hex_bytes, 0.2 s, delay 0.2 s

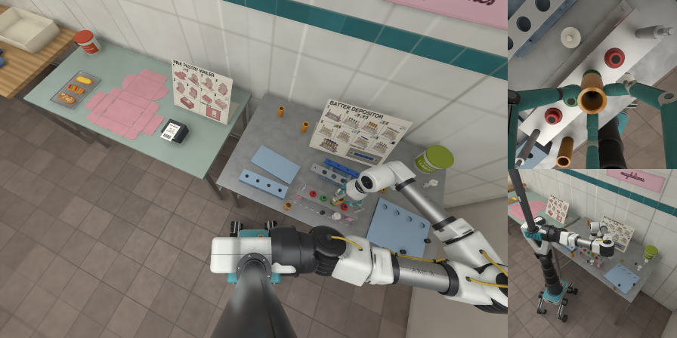R 401 922 209, -1 100 -1, -16 -1 -99, 30, tips 0 -22 198, 20 11 199, -17 10 198. Base. Head 0 69. Camera 1094, -1 93 36, 100 1 0

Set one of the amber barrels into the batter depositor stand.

7FA809850800800800E938008008007F28037F6800800800800800800800800
